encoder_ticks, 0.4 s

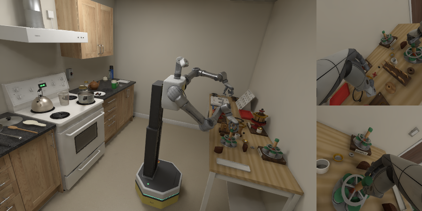R joints 52 3 -56 82 8 -107 92, 658 58 997, 0 0 -100, 88 -48 0, 27, tips 15 27 134, 27 70 135, 7 71 135, -11 47 60. L joints 52 95 -43 124 82 -58 33, 588 395 1241, 0 0 -100, -96 29 0, 18, tips 16 -26 122, 18 -74 124, 7 -47 80, -11 -44 71. Torso joints 855. Base. Camera 287 -1555 1772, -22 90 -37, 96 28 9
2637,2086,1415,2986,2135,833,3090,27,15,27,134,27,70,135,7,71,135,-11,47,60,2638,3127,1562,3456,2985,1388,2423,18,16,-26,122,18,-74,124,7,-47,80,-11,-44,71,855,0,0,2048

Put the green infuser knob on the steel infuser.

2637,2085,1415,2986,2135,832,3090,42,14,21,134,25,81,135,7,81,135,-11,45,65,2638,3127,1562,3456,2985,1389,2423,8,17,-33,122,19,-66,124,7,-47,80,-11,-44,71,855,0,0,2048
